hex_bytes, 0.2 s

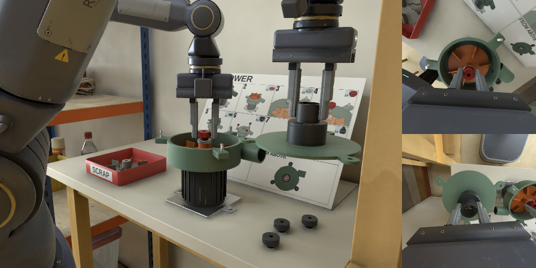R 168 77 499, 0 100 0, -85 0 53, 35. L 8 148 660, 0 100 0, 99 0 -11, 29. Base. Camera 304, 0 23 97, 100 0 0

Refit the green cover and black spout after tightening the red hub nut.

800800800800800800C63800800800800800800A23800800800
